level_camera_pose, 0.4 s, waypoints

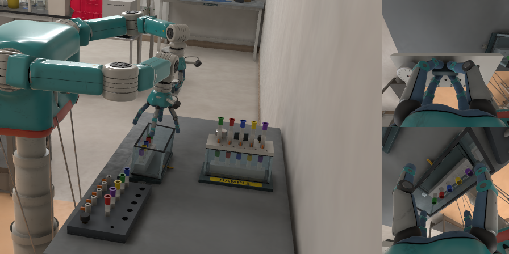R -69 578 1509, -9 100 0, -99 -9 12, 126, tips 0 -73 123, 73 0 123, 0 73 123, -72 0 123. L -25 534 1830, -1 100 0, 61 0 -79, 13, tips 0 13 122, 14 0 122, 0 -14 122, -13 0 122. Base. Camera 1555, 3 36 93, 100 -8 0
R483644627491600500401491512126t500500500i500500500m500500500r500500500 L494634707499600500561500421013t500500500i500500500m500500500r500500500 B500500500

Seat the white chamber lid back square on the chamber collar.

R483646629492600501401492513126t500501501 L494633707499600500561501421000t500473480i462499463m500538464r538499464
